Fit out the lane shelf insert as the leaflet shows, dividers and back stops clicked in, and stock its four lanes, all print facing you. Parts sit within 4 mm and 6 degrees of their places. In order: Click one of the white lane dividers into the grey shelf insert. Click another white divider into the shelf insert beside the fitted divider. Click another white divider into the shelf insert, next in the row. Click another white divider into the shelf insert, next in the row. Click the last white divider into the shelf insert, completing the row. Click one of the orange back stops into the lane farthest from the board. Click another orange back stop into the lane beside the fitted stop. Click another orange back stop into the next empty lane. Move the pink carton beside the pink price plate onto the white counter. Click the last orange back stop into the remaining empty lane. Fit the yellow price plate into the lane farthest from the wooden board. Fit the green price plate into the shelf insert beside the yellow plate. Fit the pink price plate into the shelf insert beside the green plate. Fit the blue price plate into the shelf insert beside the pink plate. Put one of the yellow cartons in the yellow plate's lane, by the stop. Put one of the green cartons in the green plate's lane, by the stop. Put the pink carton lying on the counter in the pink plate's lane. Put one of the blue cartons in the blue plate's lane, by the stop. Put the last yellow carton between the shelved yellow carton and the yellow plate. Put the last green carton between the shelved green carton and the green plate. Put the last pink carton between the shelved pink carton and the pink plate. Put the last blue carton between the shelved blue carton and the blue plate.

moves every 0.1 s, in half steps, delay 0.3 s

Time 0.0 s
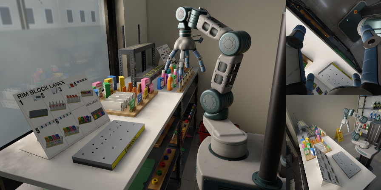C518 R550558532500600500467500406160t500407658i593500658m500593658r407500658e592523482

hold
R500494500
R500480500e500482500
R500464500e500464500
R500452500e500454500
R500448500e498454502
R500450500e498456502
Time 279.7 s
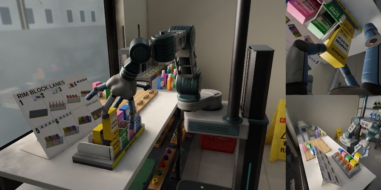C518 R467577442453586517466500406052t500464656i598500655m500535656r402500655e538516480

hold
hold
R502498502
Rt500518494i499500500
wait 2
R494506503
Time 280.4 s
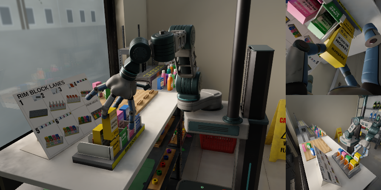C518 R467577443453587517466500406052t500464656i598500655m500535656r402500655e538515480

R487514505498500502500
R487528505
R493540505t500517494m500471487
R498550502
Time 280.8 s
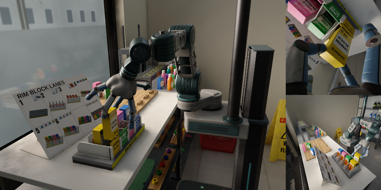C518 R466577443453587517466500406052t500464656i597500655m500535656r402500655e538515481

R500556502
R500554502
R500546500
R500532500
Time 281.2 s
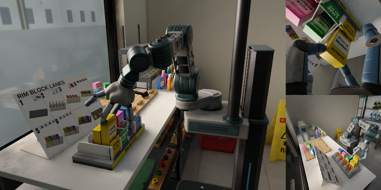C518 R464585443452586517466499406052t500464656i597500655m500535656r402500655e536515483

R500520500
R500508500
R502502500
hold
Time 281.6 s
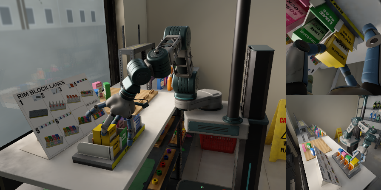C518 R464595444452586517466499406052t500464656i597500655m500535656r402500655e534516483

hold
hold
Rt500509498m500485495
Rt500499500m500499500
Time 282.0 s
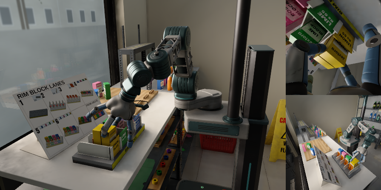C518 R464596444452586516466499406053t500463657i597500655m500535657r402500655e534517483

Rt500498500m500502500
Rt500496500m500504500
Rt500493500i508500496m500508500r493500496
Rt500493500i517500491m500508500r484500491
Rt500496500i516500491r482500489
Rt500499501i516500489
Ri512500491r489500492
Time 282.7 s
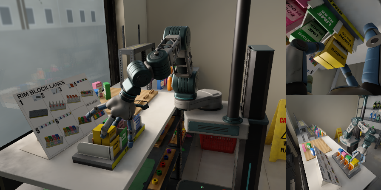C518 R464597444452586516466499406062t500459657i598500655m500540657r401500655e534517483

Ri509500493r492500493
Ri505500496r494500495
Ri502500498r497500497
R500490500i501500499
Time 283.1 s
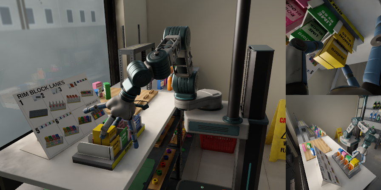C518 R464597444452586516466499406072t500455658i620500641m500545657r381500642e534516483

R500474500
R500456504
R499442510
R495438530500498500500
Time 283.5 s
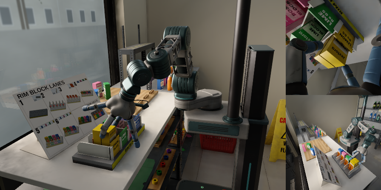C518 R464595444452586516466499406072t500455658i623500639m500546657r376500639e534516483

R493442558500496500500
R488452585500494502500
R488464601500492502500
R488474609500492502500
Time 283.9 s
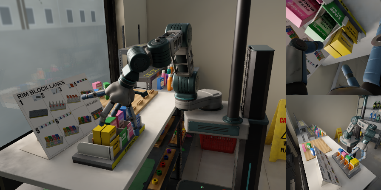C518 R464583448452586515467499405072t500455658i624500638m500546657r376500638e536514487

R487480613500490502500
R485486613498490502500
R485490613498488502500
R485492615498488502500
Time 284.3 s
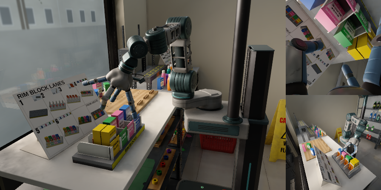C518 R461576469449585512473498404072t500455658i624500638m500546657r376500638e539507506

R487492615498488502500
R487492615498486502500
R487494613498486504500
R487494613498486504500
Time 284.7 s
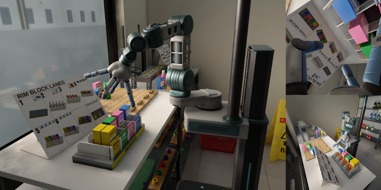C518 R458574493447585506482496402072t500455658i624500638m500546657r376500638e544505529

R487494613498486504500
R487494615498486502500
R485494615498486502500
R485496615498486504500
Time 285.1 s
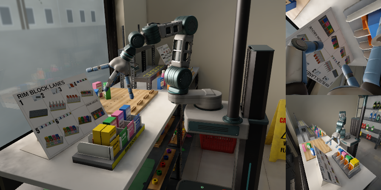C518 R455573517444583499493494400072t500455658i624500638m500546657r376500638e553506547

R487498615496486504500
R487496615496484504500
R487496615498484504500
R485500615498486504500
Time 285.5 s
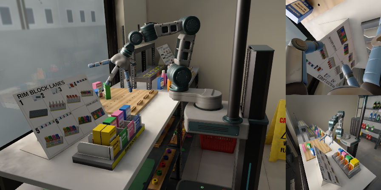C518 R452572538443582493502493400072t500455658i624500638m500546657r376500638e559506557

R485502615498486504500
R487504615498486504500
R487506613496486504500
R487508613496488504500
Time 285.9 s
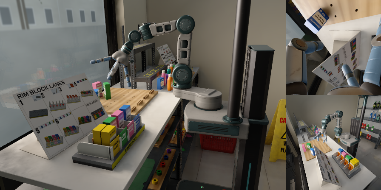C518 R449571566443580484515492401072t500455658i624500638m500546657r376500638e556505565

R487510615498488504500
R487514613498488504500
R485516613497490506500
R488522611498490504500
